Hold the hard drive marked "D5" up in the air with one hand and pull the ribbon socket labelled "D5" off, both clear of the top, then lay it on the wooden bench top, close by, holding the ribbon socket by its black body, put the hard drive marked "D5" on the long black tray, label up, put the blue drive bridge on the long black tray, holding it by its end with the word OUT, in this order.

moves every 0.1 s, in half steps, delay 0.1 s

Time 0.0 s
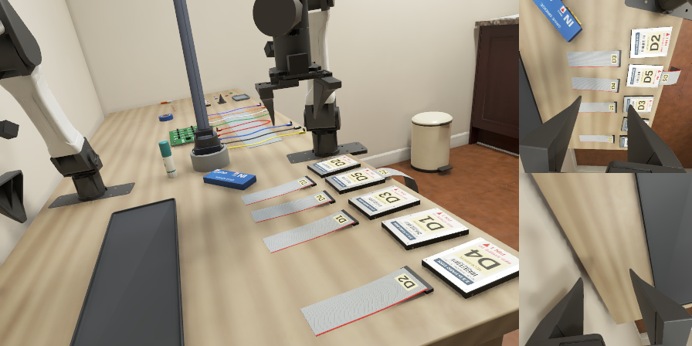C523 R396554358500600503599499512075 L513543403499600501599500512075

hold
R509500504498498500500 L509500494498502500500
R523502509494492501500 L525502487494508499500
R547504518490484500500 L551506472490516498500
R574504528486474499500 L574512459488524499500
R595504533484466499500 L593512446485530501500
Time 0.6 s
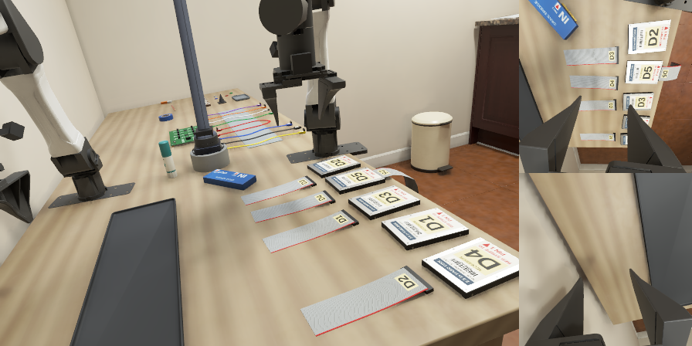C523 R400555359500600501599500516075 L517543400500600498600500508075

R607504537482462496500 L604506436481536502500
R612504542483462494500 L609504431479538504500
R609502546483462494500 L611506430477540503500
R610502548483460494500 L611506431477538503500
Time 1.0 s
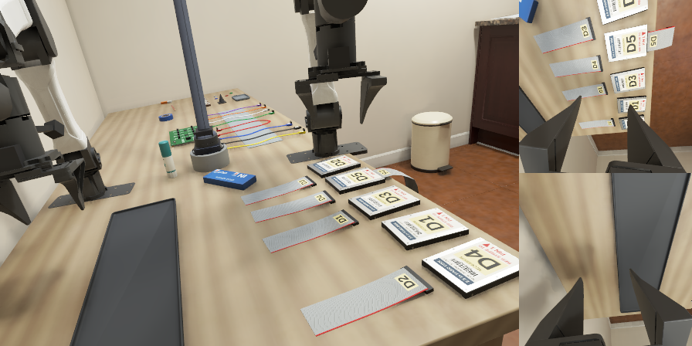C523 R417556364504600492593500537075 L533544391497599489599501488075

R612502548483458492500 L608506435479538504500
R614506549486458491500 L594504444483532505500
R616514551488458489500 L573502456487524505500
R619514548488458489500 L547502473491514504500
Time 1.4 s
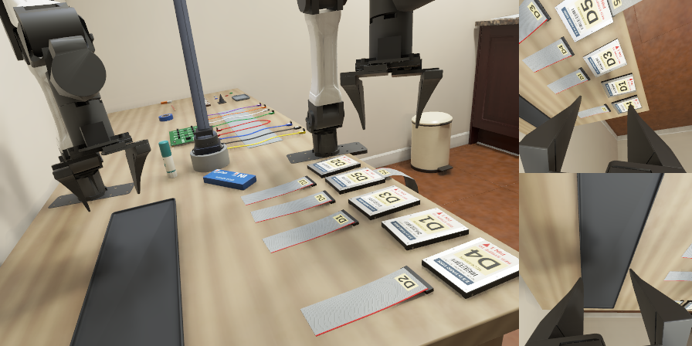C523 R437557372511598485581500559075 L551546380492597478594501467075

R624510543486458487500 L526500483
R622510540489458485500
R622510540489458485500 L504500491498502500500
R622508542489458483500
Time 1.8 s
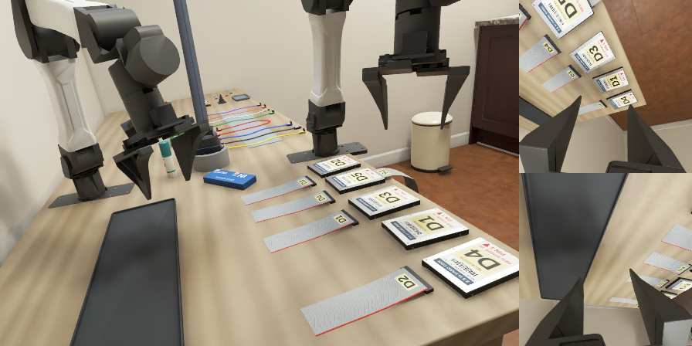C523 R457559380523596482564499577075 L557546378489596476592501461075

R621506544489458483500
R623506545492458482500
R623508545492458482500
R623510545494456482500
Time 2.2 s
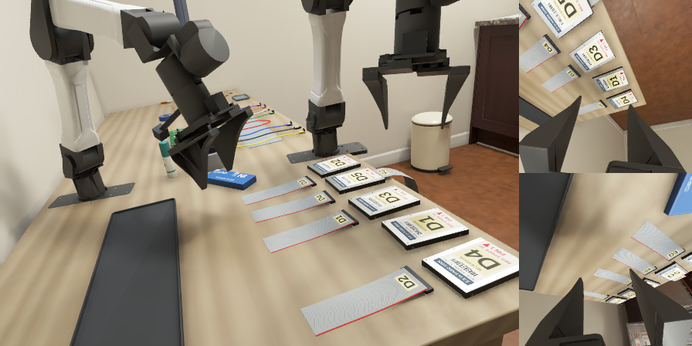C523 R476560387535592483544500590075 L556546378489596476592501461075

R625510547494456482500
R623510547495456483500
R623510549496458481500
R620512550498456481500
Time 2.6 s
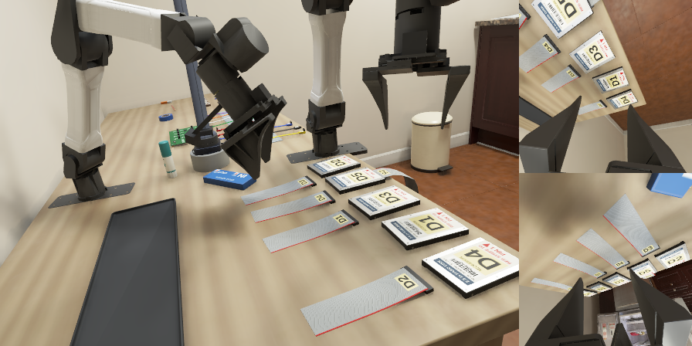C523 R496561394547588490520500598075 L556546378489596476592501461075

R614514553499458484500
R610514552501458484500
R610516550503458484500
R601520546503460486500
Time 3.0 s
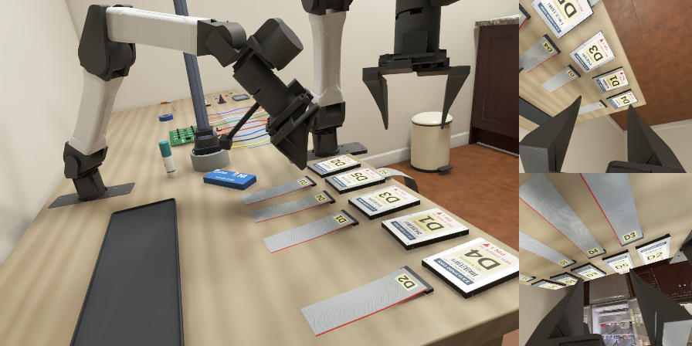C523 R515563402556582502496500600075 L556546378489596476592501461075

R583526540502466488500
R558534533502476492500
R538542524503484497500
R521538515
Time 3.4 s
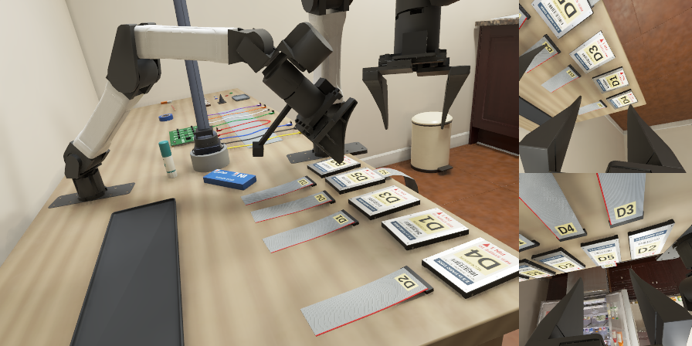C523 R530566408561578514477500597075 L556546378489596476592501461075

R514526509
hold
hold
R509504504
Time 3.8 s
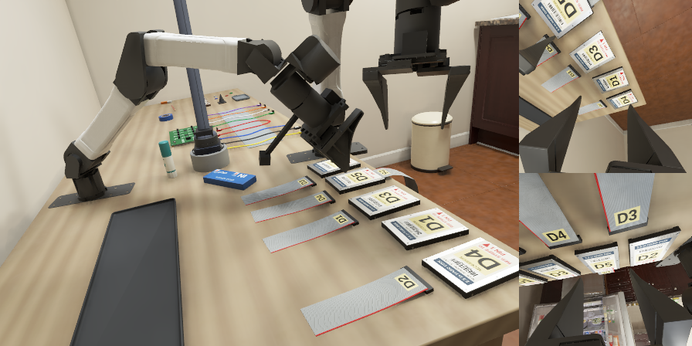C523 R532570409560578517475499597075 L556546378489596476592501461075

R503512495500498498500
R499526485502498500500
R495542485503498503500
R491556484503498505500
R489560483503498505500
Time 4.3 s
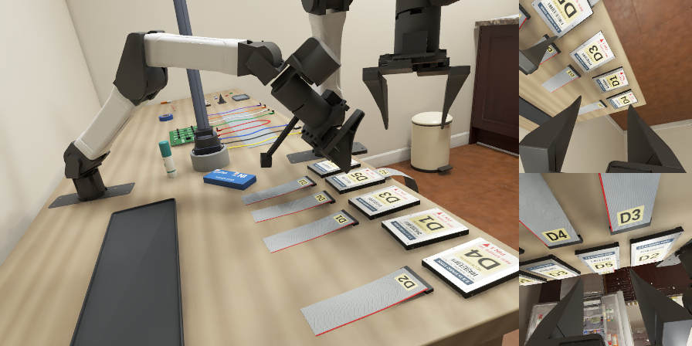C523 R532571408561577517474499597075 L557546378489596476592501461075

R490558488
R491550492
R493546496
R494540501
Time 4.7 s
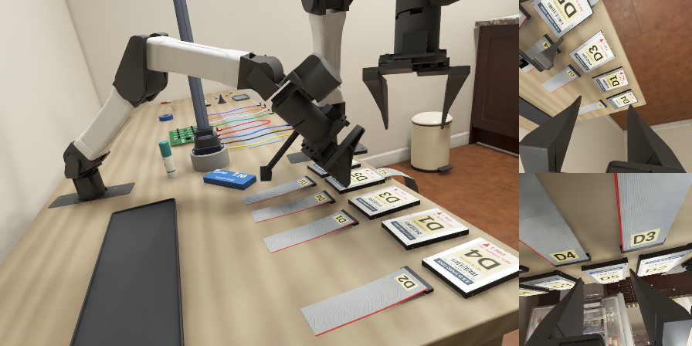C523 R531578406560578518474498596075 L557546378489596476592501461075

R492538500501498504500
hold
hold
R491524506500500508500
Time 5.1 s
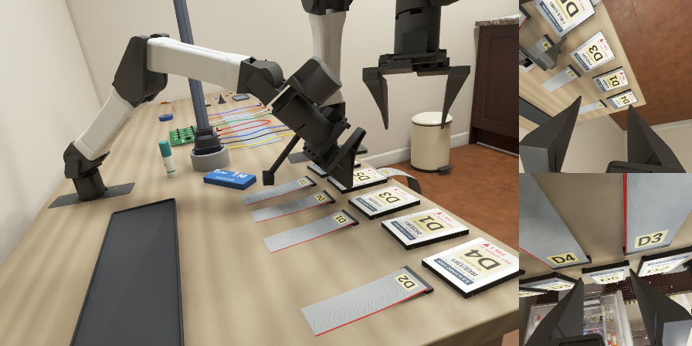C523 R532578406562576520473498596075 L556546378489596476592501461075

R496512509
R496512507498502508500
R498516508498502508500
R498526508
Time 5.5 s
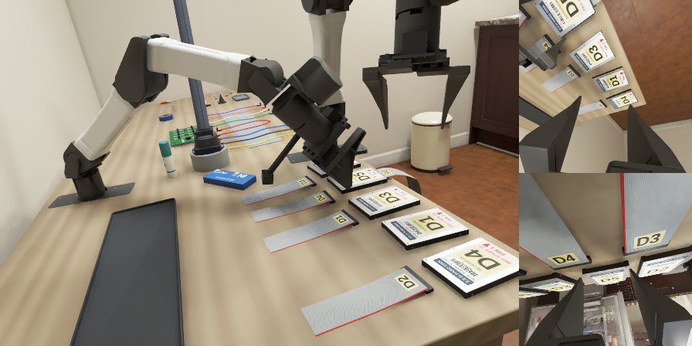C523 R532578407561577519473497596075 L556546378489596476592501461075

R498536508499500506500
R498538508
R498540508
hold
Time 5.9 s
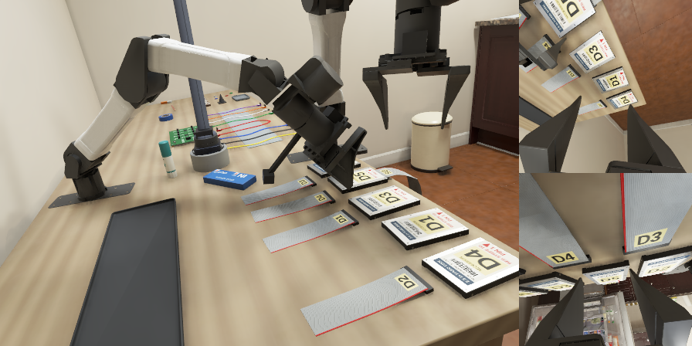C523 R532578407561577519473498596075 L556546378489596476592501461075

hold
R496524507
R498512508501502506500
hold
R498518508501502506500
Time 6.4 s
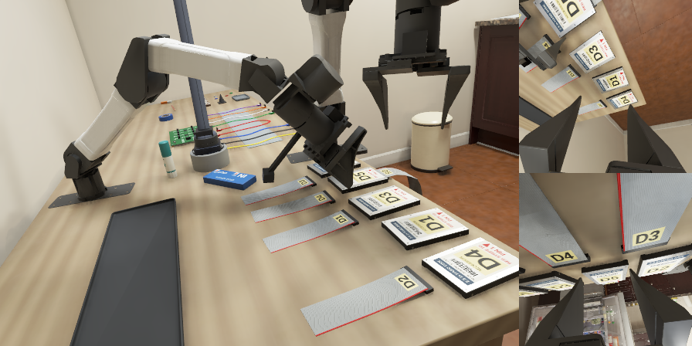C523 R532578407561577518474498596075 L556546378489596476592501461075

R499530506
R499534504
R500530502500500502500
R497532503
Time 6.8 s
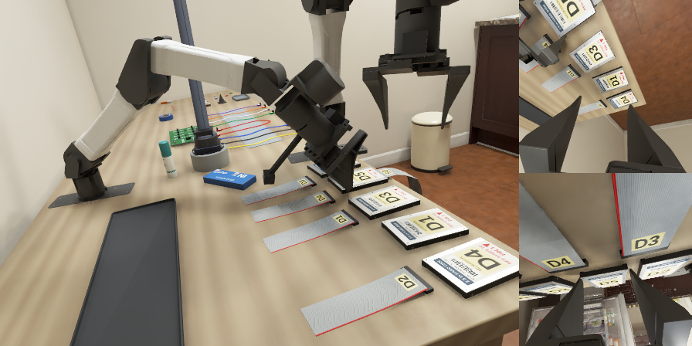C523 R532580407560578518474498597075 L556546378489596476592501461075

R495530503
hold
hold
R495524503501500504460
R495524503501500504460
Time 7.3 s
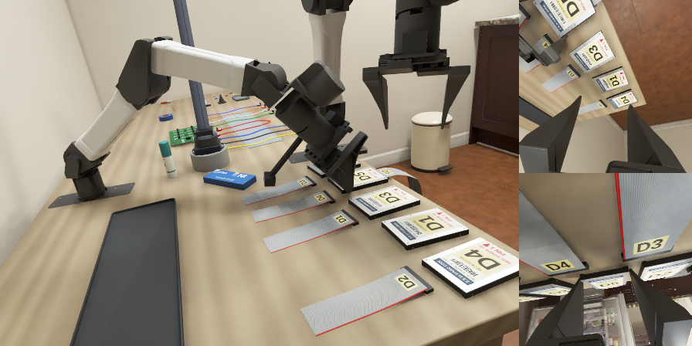C523 R533580407561577518474498597075 L556546378489596476592501461075

R497524505501500504460
R495526503501500504490
R498506498500500502490
R502472488499500496490
R497446487499498494500
R484426486501498494500
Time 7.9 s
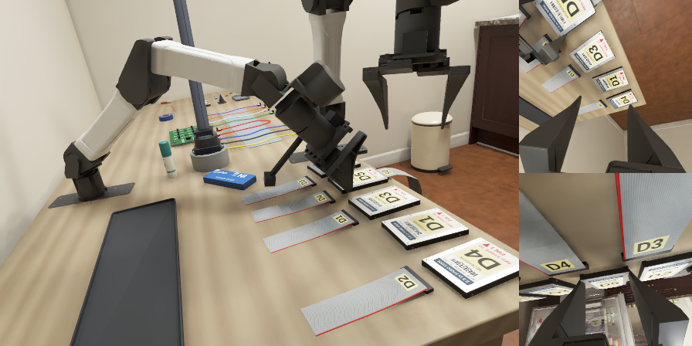C523 R532580407561577518474498597069 L557546378489596476592501461075

R469400483501496494500
R456372476500494492500
R444358474499492487500 L497500497498504502500
R434362476499490487500 L487498505496508501500
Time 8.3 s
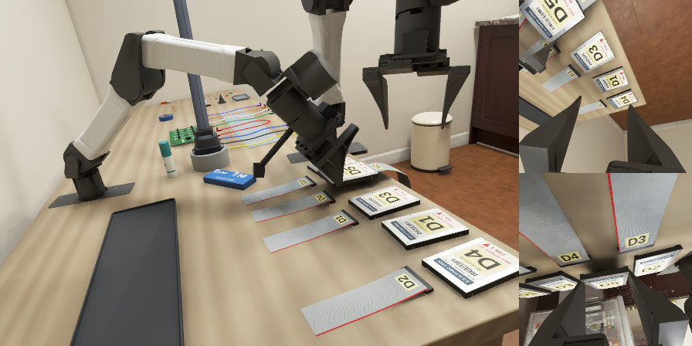C523 R526573405558579520473495596069 L556546378489596476592501461075

R423384479500488490500 L471496522493516503500
R410412479501486494500 L449492540491526506500
R399436476501484496500 L431486557488534508500
R389452472501482494500 L421486571488540510500
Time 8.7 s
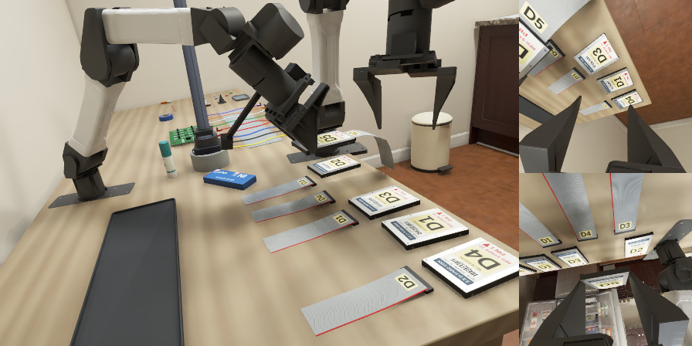C523 R513554400559577523467497594069 L553546381485596475589501454075

R388456470502482492500 L418488579489542512500
R392458469502484492500 L415490580489544514500
R407460474502486492500 L416488578489544514500
R428468483502488492500 L416488578489544514500
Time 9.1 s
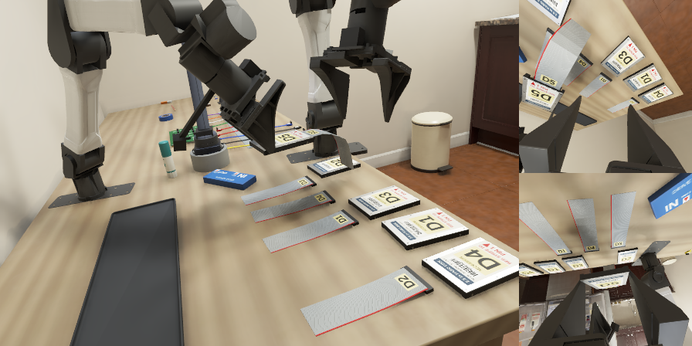C523 R494550395556577529458496591069 L539543393473592473576503435075

R455474492 L416488576489542514500
R476480497 L418490570491540514500
L421494553494534511500
L429500526494522507500
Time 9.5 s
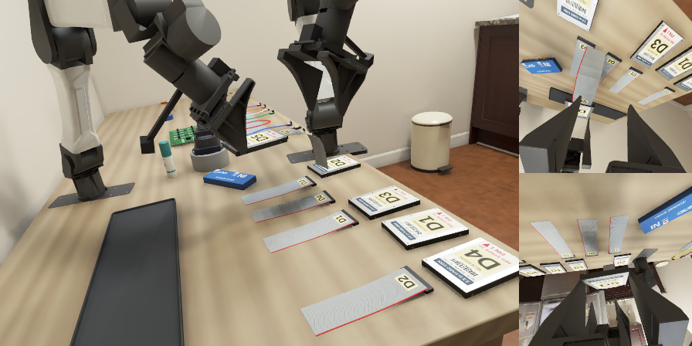C523 R484548392555577532454496589069 L525541405459588475557502418075

L440508506497512503500
L455514492
L471514492502502500500
hold
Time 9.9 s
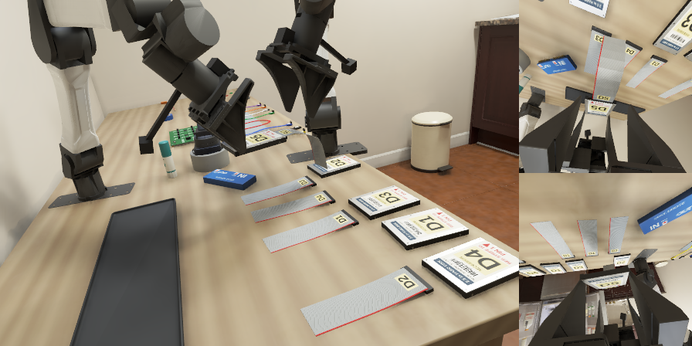C523 R484548392555577532454496589069 L515541407454586477548502412075

L495510497502500498500
hold
hold
L497512497
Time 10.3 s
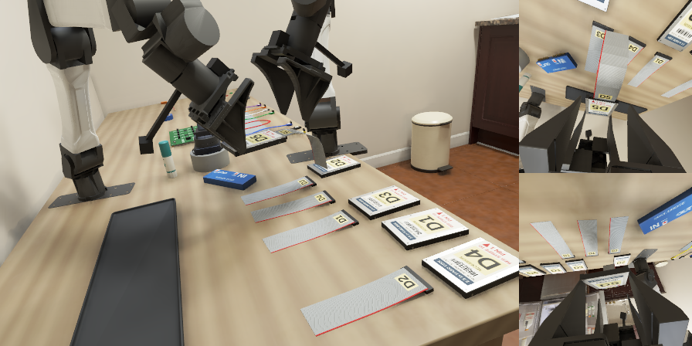C523 R484548392555577532454496589069 L513542407454586477548502412075

L491518494504500499490
L484528490
L479536485505498497496
L474538486
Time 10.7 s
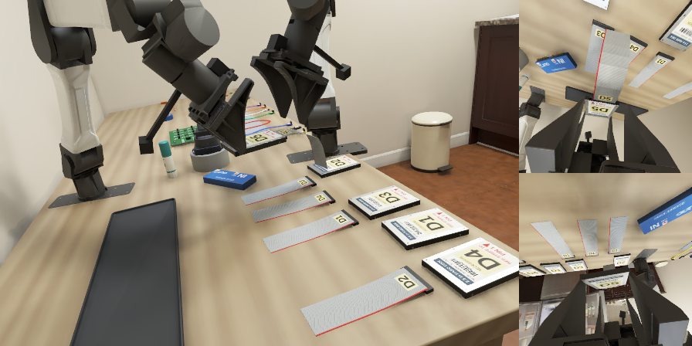C523 R484548392555577532454496589069 L512544406454586478547503412065

L474532488
L479526492
L485520493
L491516496
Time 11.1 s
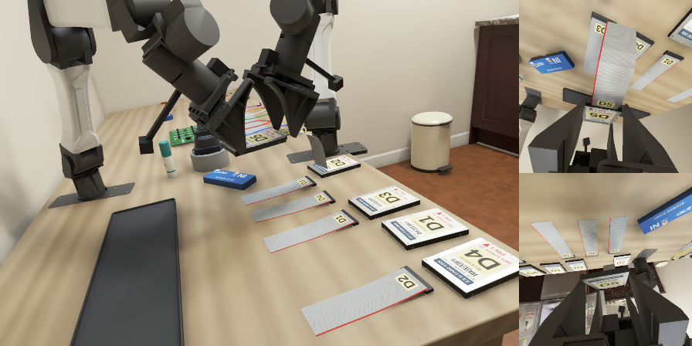C523 R484548392555577532454496589069 L507548404454586479548504412061

L493512496
hold
L498508500
hold
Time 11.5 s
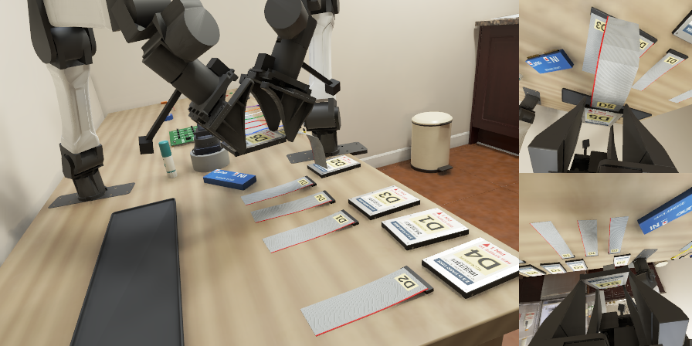C523 R484548392555577532454496589069 L506549403454586479548504412061

hold
L500508500502500498460
L500508500500500498460
L500506500500500498460
L500506500500500498490
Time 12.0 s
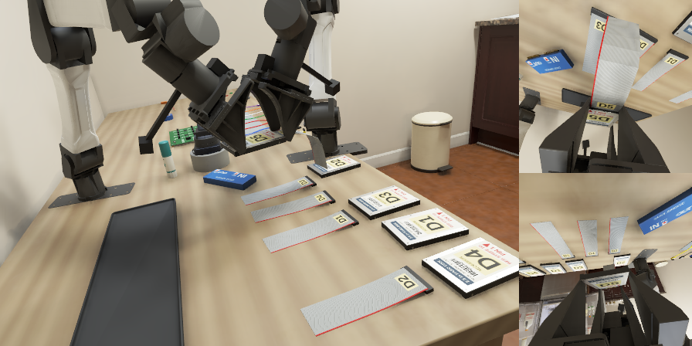C523 R484548392555577532454495589069 L506550403454586479548504412046

R494488499500500498500 L507508508503498497490
R481498492499504506500 L519510518508496491490
R463506484497508516500 L534514534516494483500
R440514475495512525500 L552522554524492474500
R415522468494516538500 L568526574534490466500
R392528461492520547500 L587530592540488457500
R371532452492524556500 L601532609548486449500
R352536448491526563500 L615534625555484442500
R334538446489528569500 L628534640561484435500
R319540445490530576500 L637534652566482430500
R306540442489532581500 L648532662571482427500
R294540442488534587500 L654530672574482422500
R290540441488534587500 L657528674574482422500
R335526457
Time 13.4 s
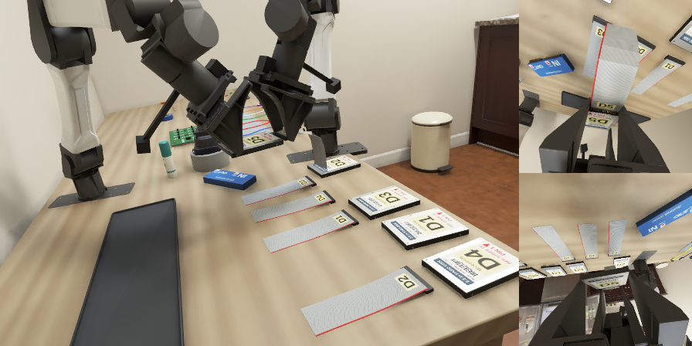C523 R476551389547584527460493591069 L513552409467593485553506415046

R427502495497506532500 L552492562526498473500
hold
hold
hold
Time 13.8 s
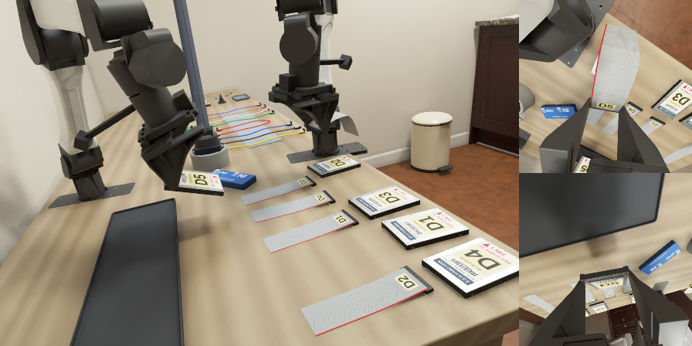C523 R456555383524595522474485595069 L527554425489599509559513420046

hold
L504496501498500498500
hold
hold
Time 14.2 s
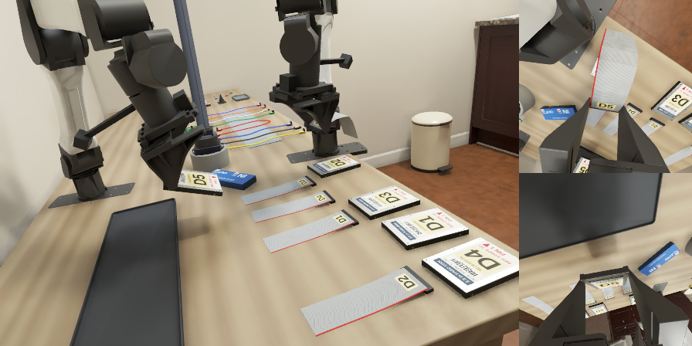C523 R456555383523595522474484595069 L527554425490599509559513420046

hold
hold
hold
R496494489493500492500 L513498497493502496500
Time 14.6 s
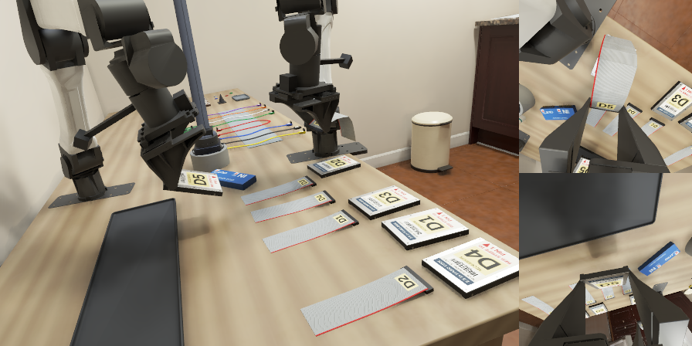C523 R456555383523595522474484595069 L527554425490599509559513420046

R489498477491500484500 L524500491486504497500
R476506458487500475500 L536502483480510500500
R460516440488502469500 L548504475474514505500
R448530428493504466500 L563502462475520513500
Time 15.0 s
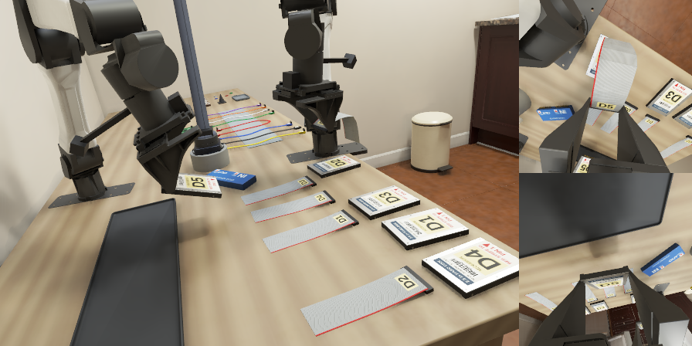C523 R454556380529594519473489596069 L530554424490600503557507418046

R445540423499504465500 L572500452475524519500
R446538419502502464500 L568506451481526521500
R450528416502502462500 L552518456485524521500
R450528420506502464500 L518540465492518517500
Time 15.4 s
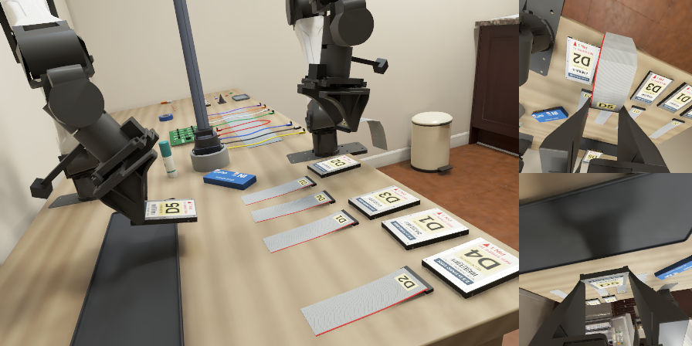C523 R444563368546587516474496596069 L541555417481598491545501411046

R449532432511502470500 L483562474498510512500
R461526445509502475500 L461580483503504505500
R475514456505502478500 L450586487504502501500
R488502471 L448580485
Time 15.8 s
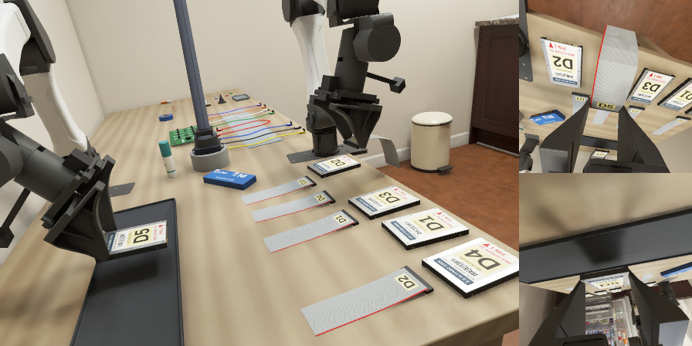C523 R435569356560578519474496597069 L541563412473596490538501408046

R497496483 L452572486
L461560490502500498500
L473550494
L484542499
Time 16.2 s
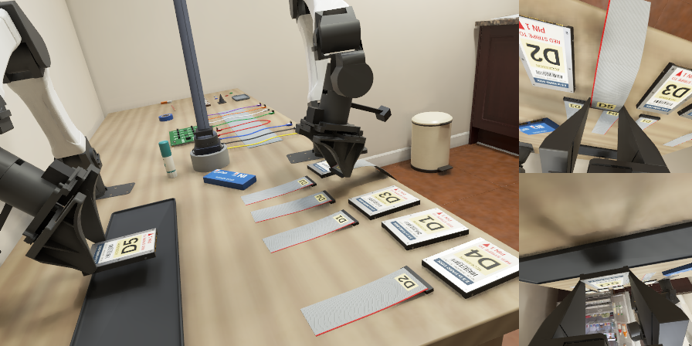C523 R433570353563575519475497597069 L533575409473596491538501407046

L490536500
L493530503
L496522501
hold
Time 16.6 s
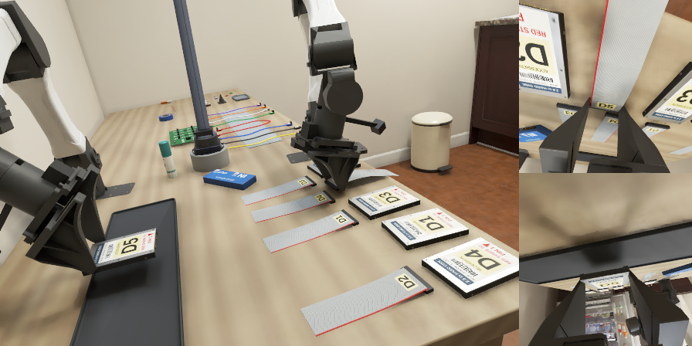C523 R433570353563575519475497597069 L530581408473596491538502407046

hold
hold
L500500500500500500500
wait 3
L500500500500500500513
hold
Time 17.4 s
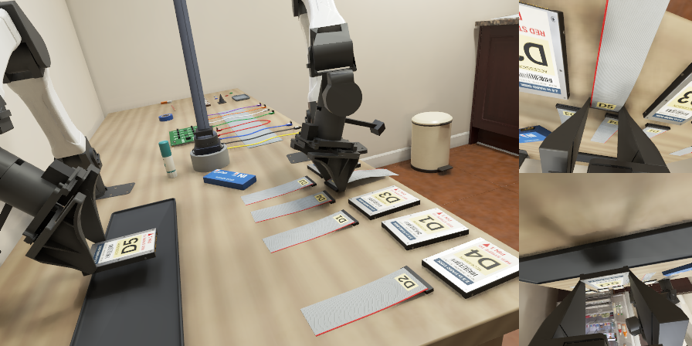C523 R433570353563575519475497597069 L530581408473596491538502408046

hold
hold
R507498497 L500496500
R506506499 L498482500
R506516501501498496500 L498460498498502498500
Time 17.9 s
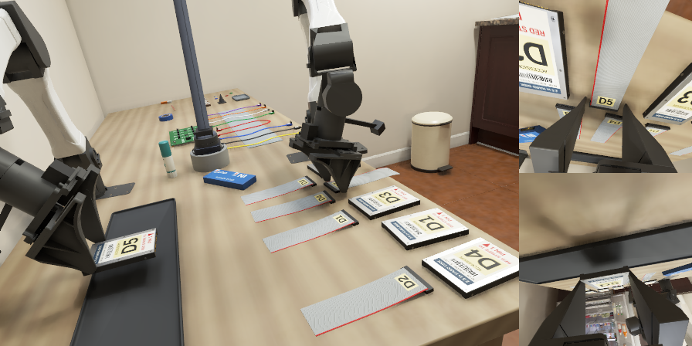C523 R433570353563575519475497597069 L530581408473596491538502408059

R507526504 L501432494497500497500
R509532508503498497500 L502408492
R509534508501498494500 L501394494497500495500
R510532508 L500398498502500492500
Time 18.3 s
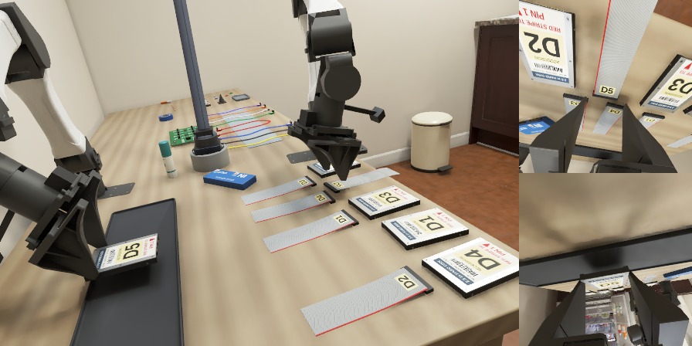C523 R433573353563575519474497597069 L530572408474596491538501408059

R512532509 L500420500504500493500
R511530506 L500444502506500493500
R511528506
R509524506
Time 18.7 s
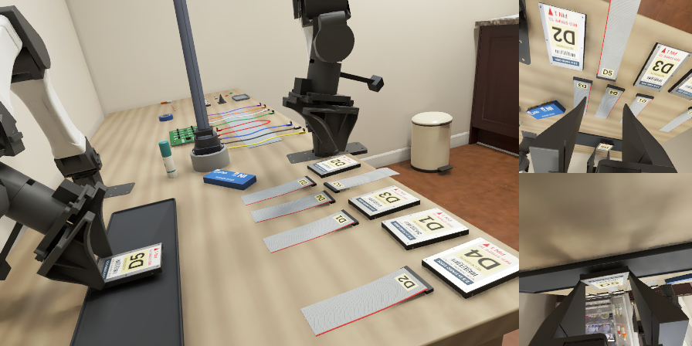C523 R434578354564575519474498597069 L530558408477597492538502407059

R509518504
R509516504 L500496498
hold
hold
R507516504501498496510
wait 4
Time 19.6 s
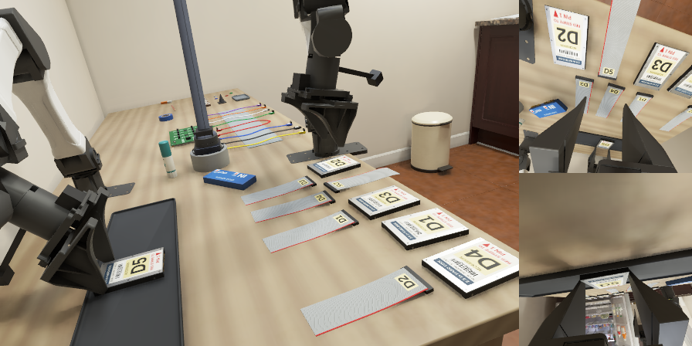C523 R434579354564575519474498597069 L530557408478597493538502407059

hold
R507514506
R505496503
R504474499498498498500
R505450503500500502500
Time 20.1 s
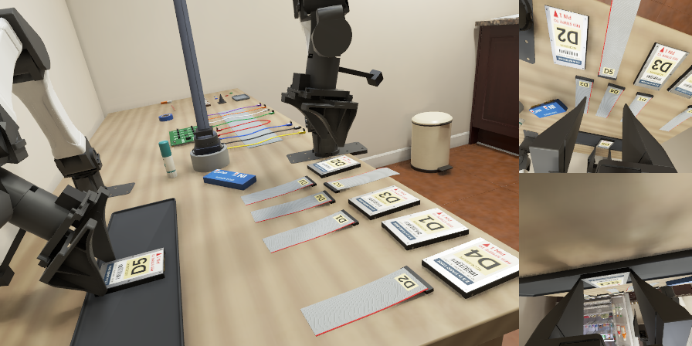C523 R434579354564575518474498597075 L530557408478597493538502407059

R509428508497504505500
R515430528494510511500
R521446554490516516500
R526470581493522523500
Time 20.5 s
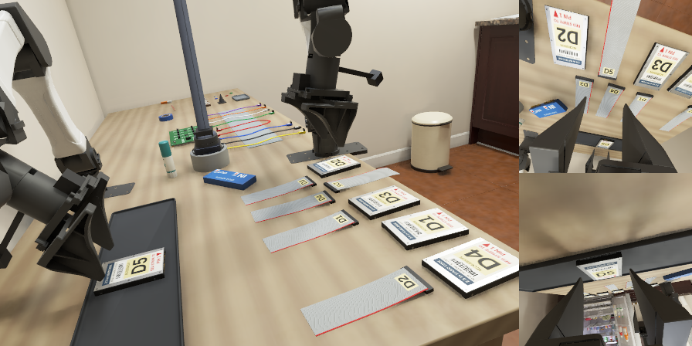C523 R434572356562577518476496597075 L530557408478597493538502407059

R524492599496526528500
R523500605498528530500
R522500607499530533500
R520498607499530535500
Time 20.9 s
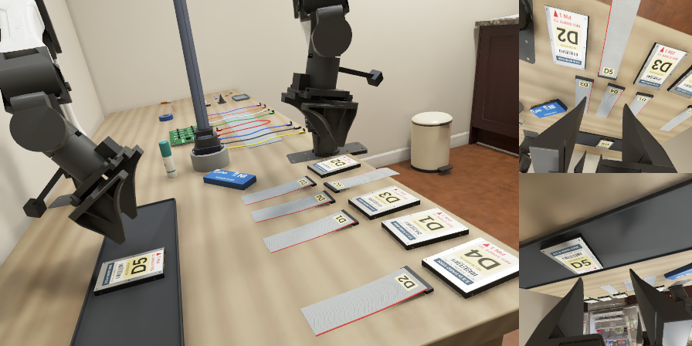C523 R439569371552585508490497599075 L530557408478597493538502407059

R518498608501530535500
R520496607503530535500
R527494604503532533500
R527492602501530533500
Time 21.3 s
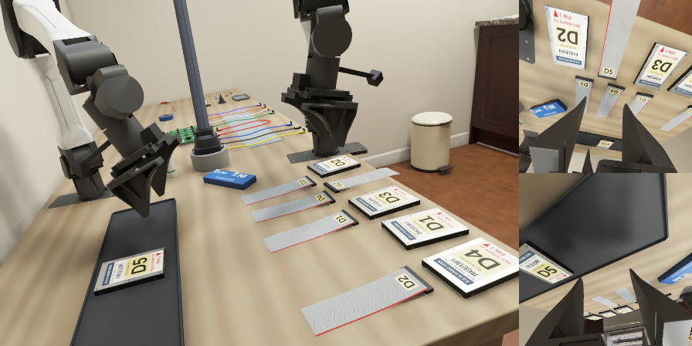C523 R444569389534594501508496600075 L530557408478597493538502407059

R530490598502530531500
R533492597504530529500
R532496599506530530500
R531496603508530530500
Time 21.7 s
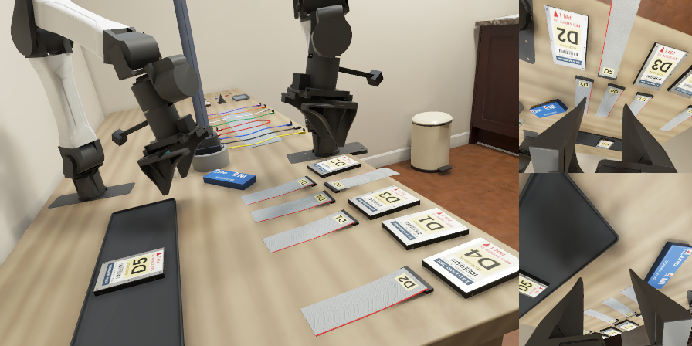C523 R449568406516599499527497596075 L530557408478597493538502407059

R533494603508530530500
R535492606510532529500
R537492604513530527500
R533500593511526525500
